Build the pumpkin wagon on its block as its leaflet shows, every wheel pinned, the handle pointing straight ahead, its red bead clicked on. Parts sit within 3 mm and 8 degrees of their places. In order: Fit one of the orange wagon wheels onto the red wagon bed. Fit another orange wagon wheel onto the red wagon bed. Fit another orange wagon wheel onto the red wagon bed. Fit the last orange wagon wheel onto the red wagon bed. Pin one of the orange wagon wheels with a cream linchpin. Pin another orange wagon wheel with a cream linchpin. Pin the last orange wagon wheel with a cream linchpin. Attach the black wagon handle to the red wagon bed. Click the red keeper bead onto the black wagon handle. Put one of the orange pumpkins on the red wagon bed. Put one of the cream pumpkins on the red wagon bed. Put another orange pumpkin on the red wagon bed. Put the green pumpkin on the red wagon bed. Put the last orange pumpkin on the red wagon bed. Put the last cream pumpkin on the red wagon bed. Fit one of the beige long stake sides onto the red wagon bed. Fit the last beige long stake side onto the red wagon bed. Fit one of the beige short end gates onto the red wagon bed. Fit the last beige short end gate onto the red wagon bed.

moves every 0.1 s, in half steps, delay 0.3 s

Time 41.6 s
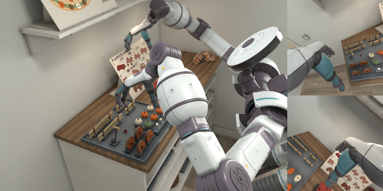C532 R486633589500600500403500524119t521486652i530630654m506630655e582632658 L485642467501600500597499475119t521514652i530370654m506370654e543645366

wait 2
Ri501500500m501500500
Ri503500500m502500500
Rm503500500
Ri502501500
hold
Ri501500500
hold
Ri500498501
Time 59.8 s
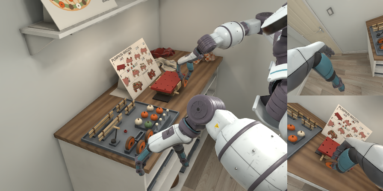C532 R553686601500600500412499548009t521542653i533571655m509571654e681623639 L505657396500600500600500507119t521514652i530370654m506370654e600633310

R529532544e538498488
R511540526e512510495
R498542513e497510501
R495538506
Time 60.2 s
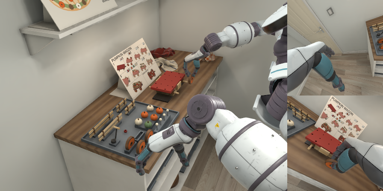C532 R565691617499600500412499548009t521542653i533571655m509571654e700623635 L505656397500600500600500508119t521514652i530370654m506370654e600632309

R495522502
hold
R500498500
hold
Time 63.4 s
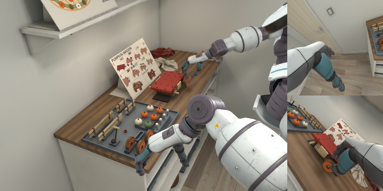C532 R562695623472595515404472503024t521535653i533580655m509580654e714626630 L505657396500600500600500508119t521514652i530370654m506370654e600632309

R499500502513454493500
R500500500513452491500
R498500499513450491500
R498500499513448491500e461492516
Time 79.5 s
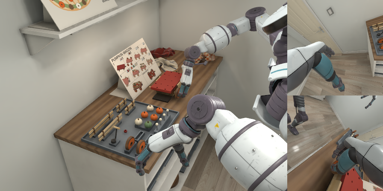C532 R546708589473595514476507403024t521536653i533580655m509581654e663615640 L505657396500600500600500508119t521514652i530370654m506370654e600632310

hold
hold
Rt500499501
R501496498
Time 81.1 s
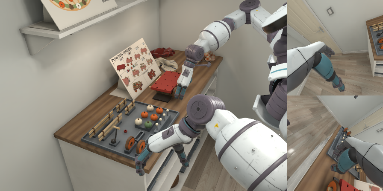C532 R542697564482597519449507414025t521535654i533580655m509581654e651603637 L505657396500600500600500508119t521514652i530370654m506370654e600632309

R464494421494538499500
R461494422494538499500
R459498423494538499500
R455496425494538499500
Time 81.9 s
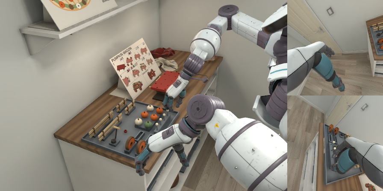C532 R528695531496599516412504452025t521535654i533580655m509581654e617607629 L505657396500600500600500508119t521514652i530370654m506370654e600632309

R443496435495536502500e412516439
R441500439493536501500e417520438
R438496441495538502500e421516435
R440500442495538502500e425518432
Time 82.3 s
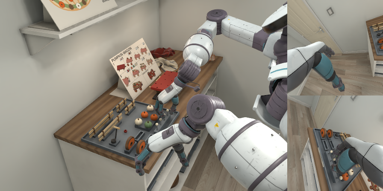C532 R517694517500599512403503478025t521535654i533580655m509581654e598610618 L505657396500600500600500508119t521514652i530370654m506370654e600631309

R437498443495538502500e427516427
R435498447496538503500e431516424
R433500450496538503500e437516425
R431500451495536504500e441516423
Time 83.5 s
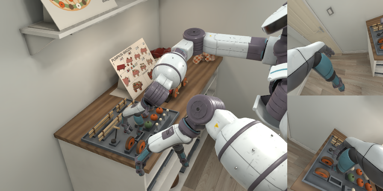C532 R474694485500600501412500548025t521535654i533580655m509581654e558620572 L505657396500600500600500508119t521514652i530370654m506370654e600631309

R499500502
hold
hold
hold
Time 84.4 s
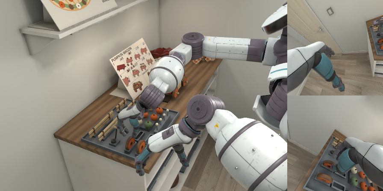C532 R471696483499600501412499548025t521535654i533580655m509581654e556626568 L505657396500600500600500508119t521514652i530370654m506370654e600631309

Rt500503500i500495500m500496500e503518499
Rt500504500i500495500m500496500
Rt500500499i500499500m500495500
Rt500503499i500497499m500499500
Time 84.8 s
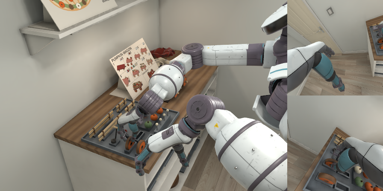C532 R470703484500600500412500548014t522541653i534575655m509576654e557639568 L505657397500600500600500508119t521514652i530370654m506370654e600632309

Rt501511497i499494498m499497498
Rt502519495i498491497m499495497
Rt502520494i498490497m499493497
R502490501m500492497
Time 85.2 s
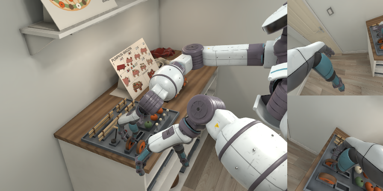C532 R470703484500600500412500548012t521541653i534573655m509573655e557639568 L505657396500600500600500508119t521514652i530370654m506370654e600631309

R500472500i498489496
R501450503
R502432505m499492496e498460508
R504426518e503456520
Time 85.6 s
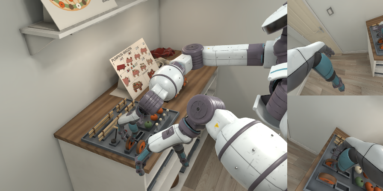C532 R470702484500600500412500548009t521544653i534572655m509573654e557639568 L505657396500600500600500508119t521514652i530370654m506370654e600631309

R509430540e513460536
R515444568e528470559
R521454591e539474574
R525466605e549482584
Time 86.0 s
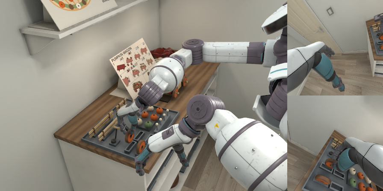C532 R470690485499600500412499548009t521544653i533572655m509573654e557632570 L505657396500600500600500508119t521514652i530370654m506370654e600631309

R525474609e557486587
R525482609e559490582
R526488612e563494579
R526490612e566494577
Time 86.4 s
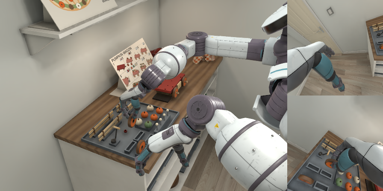C532 R474680502499600500412499548009t521544653i533572655m509573654e565627585 L505657396500600500600500507119t521514652i530370654m506370654e600631309

R528496613e570498574
R526496612e571498568
R527496610e573500564
R527498610501500498500e575500561
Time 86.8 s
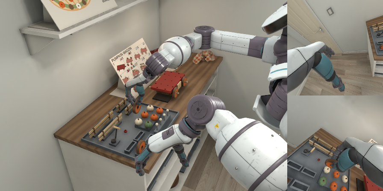C532 R480677526499600500412500548009t521544653i533572655m509573654e578625602 L505657396500600500600500508119t521514652i530370654m506370654e600631309

R527502610e576502557
R526500612e576500550
R528504613e578504549
R526504612e577502544
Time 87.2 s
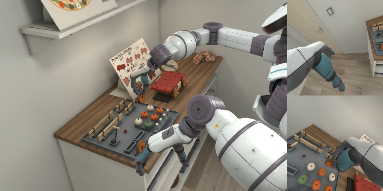C532 R485676549500600500412500548009t521544653i533572655m509573654e594625616 L505657396500600500600500507119t521514652i530370654m506370654e600632309

R526510612e575504538
R526504612e574502536
R529510611e571504532
R529510611e571506527
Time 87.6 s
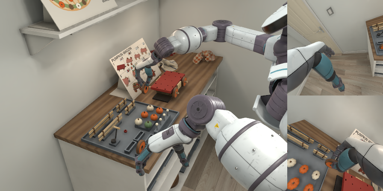C532 R491677572500600500412500548009t521544653i533572655m509573654e610626626 L505657396500600500600500507119t521514652i530370654m506370654e600632309

R526506612e567502523
R527512610500500500500e560504519
R528518608e556508517
R527512610e555506515
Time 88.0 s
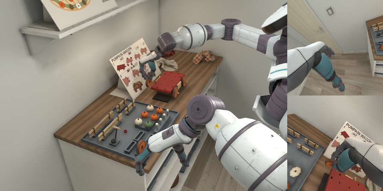C532 R496678596500600500412500548009t521544653i533572655m509573654e625626633 L505657396500600500600500507119t521514652i530370654m506370654e600632309

R527516610e548506511
R527522610e545506509
R528526608e541508508
R525530600e533510506
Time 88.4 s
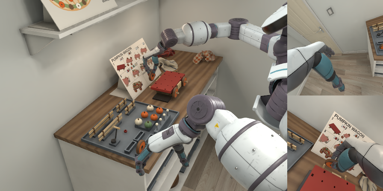C532 R502681619501600500412501548009t521544653i533572655m509573654e637628637 L505657396500600500600500507119t521514652i530370654m506370654e600632309

R522532590
R518546565
R515554541
R511554517
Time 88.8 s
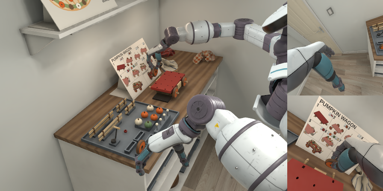C532 R507686641500600499412501547009t521544653i533572655m509573654e646629638 L505657397500600500600500508119t521514652i530370654m506370654e600631309

R510546503
R506530496
hold
R501502498
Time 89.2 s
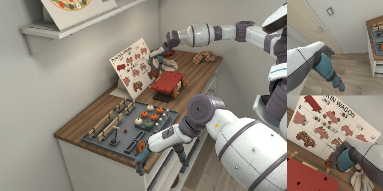C532 R510697651500600499412501548009t521544653i533572655m509573654e649633638 L505657397500600500600500508119t521514652i530370654m506370654e600631309

hold
hold
R500500496500504500500
R502500492500506500500
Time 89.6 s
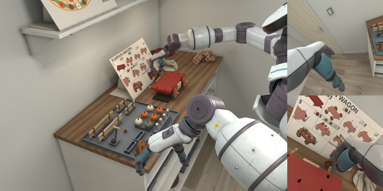C532 R511700651500600500412500548009t521544653i533572655m509573654e649635638 L505657396500600500600500508119t521514652i530370654m506370654e600631309

R505500489e502492501
R509500491499502497500
R513498493497502496500
R515500492496500494500
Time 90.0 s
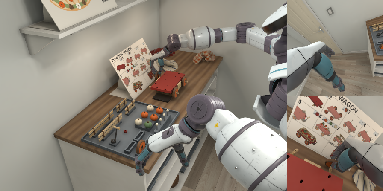C532 R511701650500600500413500550009t521544653i533572655m509573654e649635638 L505657396500600500600500508119t521514652i530370654m506370654e600631309

R514500494494500490500
R512500495493500487500
hold
R501500498
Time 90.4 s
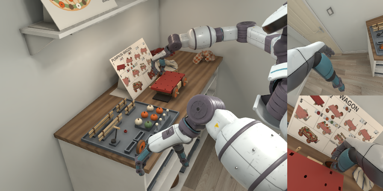C532 R514701648503600498414504550009t521544653i533572655m509573654e651634638 L505657396500600500600500508119t521514652i530370654m506370654e600631309

hold
hold
R497496505493496487500t502514496i499492498m500494498
R493492510486492475500t500505499i500497499m500498499
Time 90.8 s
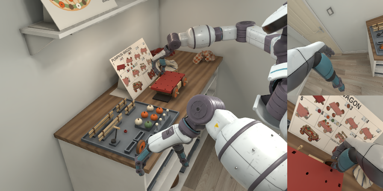C532 R515700647508600495414509550009t521544653i533572655m509573654e649633638 L505657396500600500600500508119t521514652i530370654m506370654e600631309

R489492508481494470500t500499500i499500500m500500499
R491494504481498468500t500501500i499500500m500499500
R497500501482500466500m499500500e420488481
R501504498482500464500
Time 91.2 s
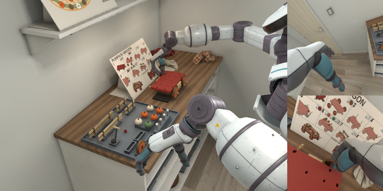C532 R515700648519598489414522546011t521542654i534572655m509573654e644633638 L505657396500600500600500508119t521514652i530370654m506370654e600631309

R501508498482500464500t500500499i500501499m500502500
R505512496482500466500t500496499i500506499m500506500
R510510494489500478500t500492499i501512499m501511500
R515506492t501491499i501512500m501511500
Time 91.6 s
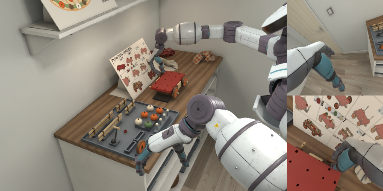C532 R516699648542588477423548541013t521541654i533573655m508574654e629631634 L505657396500600500600500508119t521514652i530370654m506370654e600631309

R515498492501498498500t500495500i500505500m500504500
R513498493t500499500i500499500
R506502496
Rm500499500
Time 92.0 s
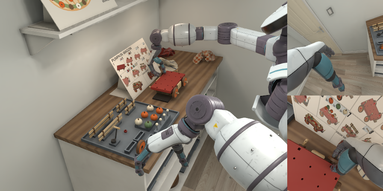C532 R518700647552580471429560538032t521532653i534585654m509585654e620632630 L504657397500600500600500507119t521514652i530370654m506370654e600632309

hold
hold
R490486502t500501500i500499500m500499500
R479470498t500500501i500501500m500500501
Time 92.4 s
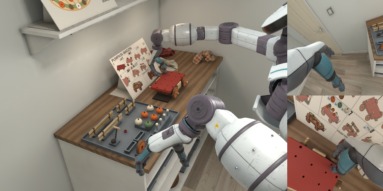C532 R519700646553580471429560537031t521532653i534584654m509584654e621632631 L505657396500600500600500508119t521514652i530370654m506370654e600632309

R463454481t500503500i500499500m500499500e464474486
R452450458t501507498i499497499m500497499e462472483
R451446430t500502500i500498500m500497500e463474484
R458454411502500501500t500502500i500501500m500499500e472480488
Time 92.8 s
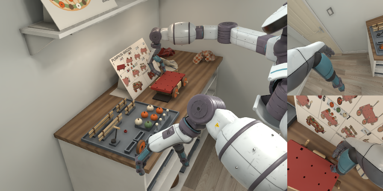C532 R516696646553580471429560537030t521533653i534583654m509584655e619631630 L505656397500600500600500508119t521514652i530370654m506370654e600632309

R464458399504500506500t500505499i500499500m500498499e491482495
R471470393504500509500t500499500i500499500m500499500e498488499
R478476390505500512500t500501500i500499500m500499500e504490502
R479480386506502514500t499496501i500501501m500501501e504492502
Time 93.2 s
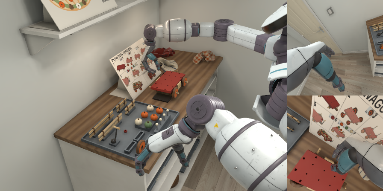C532 R507686630552581472429559538024t522537653i533582654m509581654e612625627 L505657396500600500600500508119t521514652i530370654m506370654e600631309

R480484384506502514500t500499500i500501500e500492500
R483488384506500514500t500498500i500499500e493494496
R485492384506500514500e488496494
R485492384506500514500e480494490
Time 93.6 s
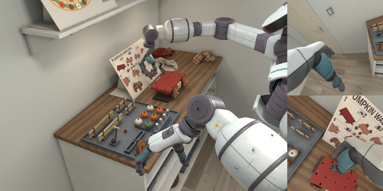C532 R502682607544586476424550541024t521537653i533582655m509580654e612623627 L505657397500600500600500508119t521514652i530370654m506370654e600631309

R487498385506500514500e475496487
R487496385506500514500e469498482
R486494383506500514500e461496476
R488498384506500514500e457496474
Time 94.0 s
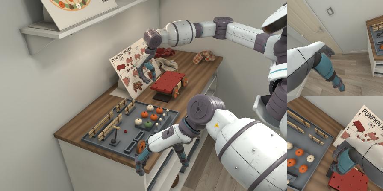C532 R499680583535592481419540543024t521536653i533580654m509581654e609621626 L505657396500600500600500508119t521514652i530370654m506370654e600631309

R488504382506500514500e451498468
R488504384508500515500e447498464
R488502384509500513500e440498456
R489508385507500513500e439502453
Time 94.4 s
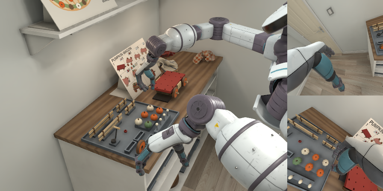C532 R496680559525596486416529545024t521536653i533580654m509581654e602620621 L505657396500600500600500508119t521514652i530370654m506370654e600631309

R486506383506500514500e437500448
R488508384508500515500e433500439
R488510382508500515500e433502434
R488510384508500515500e432502427
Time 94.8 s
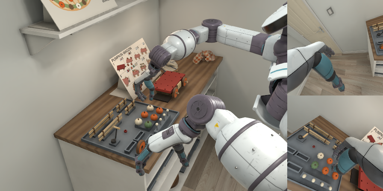C532 R493681535515598492413517547024t521536653i533580654m509581654e590620613 L505657396500600500600500508119t521514652i530370654m506370654e600631309

R485514384507500513500e433506421
R485516384506500510500e434508414
R484520386504500506500e437510412
R485526389502500505500e443516410
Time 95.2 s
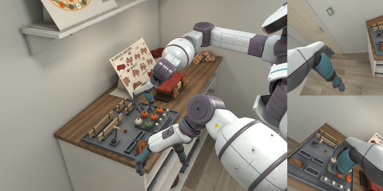C532 R490683511505600497412505548024t521536653i533580654m509581654e576620599 L505657396500600500600500508119t521514652i530370654m506370654e600631309

R484530400e452520417
R485532416e461522426
R491536444e474526449
R495530466e488536471
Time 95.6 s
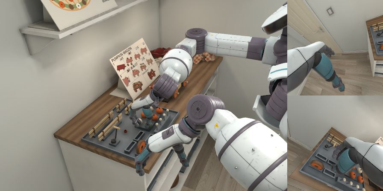C532 R486688487500600500412500548024t521536653i533580654m509581654e562622581 L505657396500600500600500508119t521514652i530370654m506370654e600631309

R498518486e496532487
hold
hold
hold
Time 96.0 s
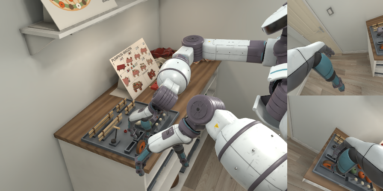C532 R484694476500600500412500548025t521536653i533580654m509581654e556628569 L505657396500600500600500508119t521514652i530370654m506370654e600632309

R496518503e504528502
R493536505i500499500m500498500e504540500
R495544504t500503500i500496500m500495500
R499534502
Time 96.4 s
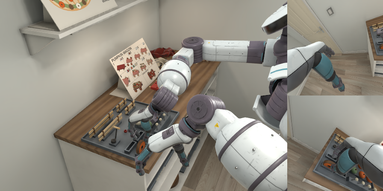C532 R484695476500600500412500548025t521536653i533580654m509581654e556630568 L505657396500600500600500508119t521514652i530370654m506370654e600632309

R502522501t500503501i500496500m500495500
R500508500502500501500t500503500i500496500m500495500
R500500500t500504500i500496500m500495500
Rt500505500i500495500m500495500
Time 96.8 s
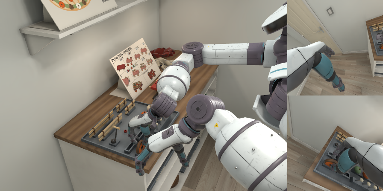C532 R483703477500600500412500548018t522538653i533577654m509576654e557637568 L505657397500600500600500508119t521514652i530370654m506370654e600631309

Rt500499500i500495500m500500499
Rt500503499i500499500m500498499
Rt501511497i499497499m500495498
Rt502518495i499495498m500492497
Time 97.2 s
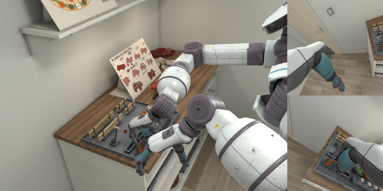C532 R483703477499600500412499548011t522540654i534572655m509572655e557637568 L505657396500600500600500508119t521514652i530370654m506370654e600631309

Rt502519494i499492497m499491496
Rt501519494i498491497m499490496
R500496500m499489496
R500482500
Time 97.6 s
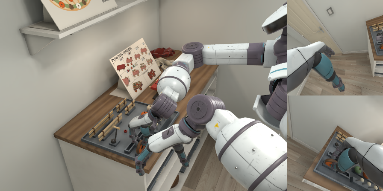C532 R483703477499600500412499548009t522542653i534572655m509571655e557637568 L505657396500600500600500508119t521514652i530370654m506370654e600631309

R500462500
R500442500e499468506
R501428507e500458509
R501426525e508458524
